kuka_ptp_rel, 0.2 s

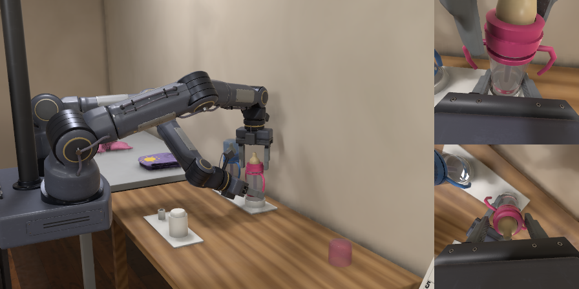R joints -1 74 36 43 125 -80 -11, 654 -77 143, 0 0 -100, 65 -76 0, 70. L joints -6 92 33 75 27 -66 120, 655 -81 51, 90 0 -44, 1 -100 1, 54. Torso joints 577. Base. Camera -165 -1463 595, 43 87 -23, 89 -45 -2

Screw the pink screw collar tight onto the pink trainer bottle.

R: PTP_REL {A1 0.10, A2 -0.20, A3 0.06, A4 0.48, A5 -0.22, A6 0.09, A7 -0.32}
L: GRIP(48.7)
